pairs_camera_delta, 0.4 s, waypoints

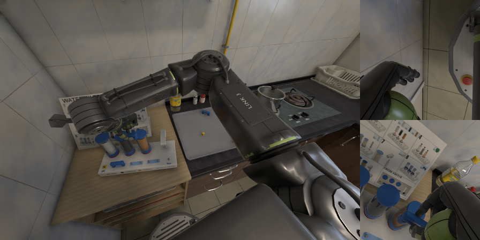R -207 55 466, 1 70 71, -7 -71 70, 4, tips 15 34 124, 16 62 125, 7 45 62, -10 43 56, -22 42 51. L -236 801 541, 54 84 1, 70 -43 -58, 96, tips 15 12 123, 21 -106 124, 4 -106 125, -13 -107 122, -28 -104 102. Base. Head -25 45. Camera 1445, 0 -71 -71

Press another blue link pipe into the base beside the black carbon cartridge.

R: position x=-14 y=+97 z=+71 rotation rx=-0.1 ry=-2.0 rz=-1.9 grip=-4 thumb thumb_x=+2 thumb_y=+16 thumb_z=-6 index index_x=+3 index_y=-17 index_z=-6 middle middle_x=+0 middle_y=+0 middle_z=+0 ring ring_x=+0 ring_y=+0 ring_z=+0 little little_x=+0 little_y=+0 little_z=+0 | L: position x=+1 y=+0 z=+0 rotation rx=-0.1 ry=+0.0 rz=+0.0 | base forward=+0 left=+0 turn_left=+0.0 | head pan=+0.1 tilt=+0.0
